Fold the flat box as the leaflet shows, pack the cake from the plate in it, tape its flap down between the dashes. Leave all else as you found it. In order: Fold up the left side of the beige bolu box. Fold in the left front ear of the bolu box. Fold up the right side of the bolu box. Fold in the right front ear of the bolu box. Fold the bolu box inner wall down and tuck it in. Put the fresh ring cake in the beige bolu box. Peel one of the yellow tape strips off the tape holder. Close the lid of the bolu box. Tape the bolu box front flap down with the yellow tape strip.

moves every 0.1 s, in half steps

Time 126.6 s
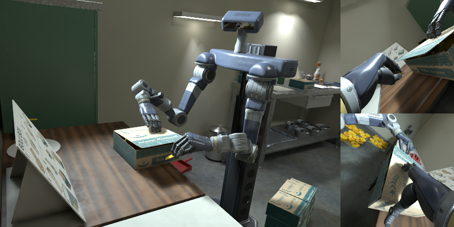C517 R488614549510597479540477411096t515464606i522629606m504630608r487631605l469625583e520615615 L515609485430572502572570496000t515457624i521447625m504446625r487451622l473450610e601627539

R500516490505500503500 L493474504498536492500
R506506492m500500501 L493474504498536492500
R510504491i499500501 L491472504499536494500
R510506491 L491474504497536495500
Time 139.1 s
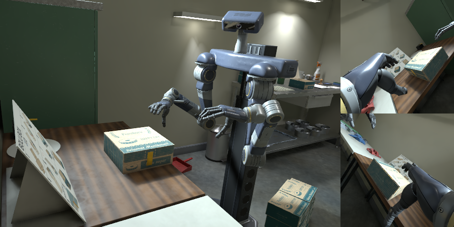C517 R495605567481578441476438425096t515463606i522630606m504630608r487631604l469625583e567627643 L546583492435576502576565498083t515502624i521404626m504404625r488404622l472403606e606625526

R469444526502496500500
R488478511
hold
R502498502
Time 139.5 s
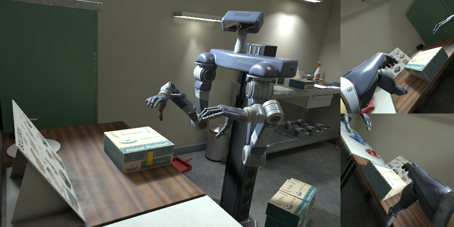C517 R492600569482579441477439425096t515463606i522630606m504630608r487631604l469625583e558628638 L546583492435576502576565498083t515502624i521404626m504404625r488404622l472403606e606625526

hold
hold
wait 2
R502500502
hold
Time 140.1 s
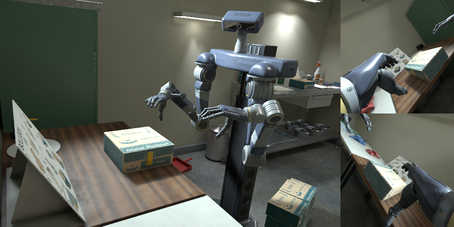C517 R492600569482579441477439425096t515463606i522630606m504630608r487631604l469625583e558628638 L546583492435576502576565498083t515502624i521404626m504404625r488404622l472403606e606625526

hold
hold
hold
hold
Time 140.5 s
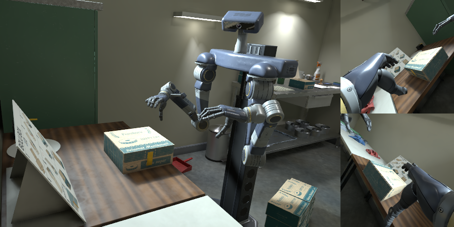C517 R493600569482579441477439425096t515463606i522630606m504630608r487631604l469625583e558628638 L546583492435576502576565498083t515502624i521404626m504404625r488404622l472403606e606625526

hold
hold
hold
hold
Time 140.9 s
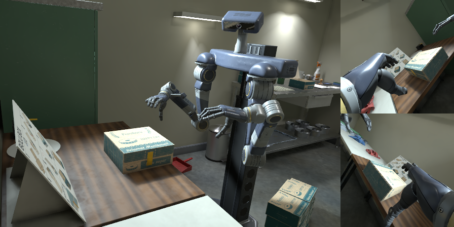C517 R493600569482579441477439425096t515463606i522630606m504630608r487631604l469625583e558628638 L546583492435576502576565498083t515502624i521404626m504404625r488404622l472403606e606625526

done
